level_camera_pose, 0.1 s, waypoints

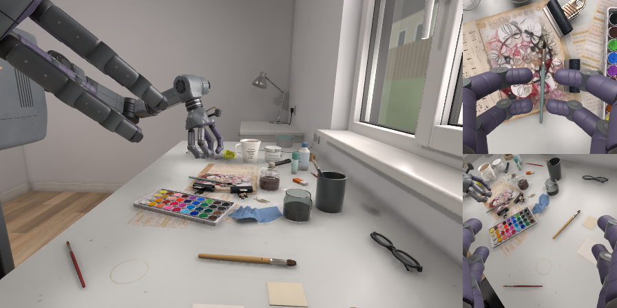R -152 1 340, 50 59 64, 63 25 -73, 151, tips 22 -87 176, 22 87 176, -22 87 176, -22 -87 176. L -69 224 891, 33 93 -16, -42 -1 -91, 25, tips 22 26 156, 22 -18 156, -22 -18 156, -22 18 156. Camera 1064, 0 23 97, 100 -1 0
R462500335550559564563525427151t500500500i500500500m500500500r500500500 L483556473533593484458499409025t500500500i500500500m500500500r500500500

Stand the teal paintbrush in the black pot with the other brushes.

R462500335550559564564525427151 L490569467511599495456500410017t500493500i500502500m500502500r500498500
